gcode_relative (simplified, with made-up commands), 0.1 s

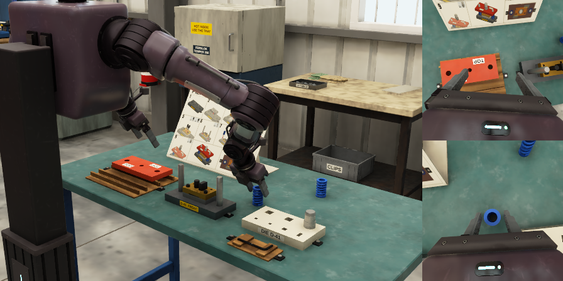R 528 -253 50, 52 -3 -85, -6 -100 0, 50. L 412 135 169, 49 -13 -86, -25 -97 0, 110. Base. Camera -762 -1142 724, 73 61 -31, 64 -76 0

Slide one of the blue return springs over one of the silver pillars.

T1 G91 G1 X-0.4 Y-0.1 Z-0.1 A0.0 B0.0 C0.0 S10.2
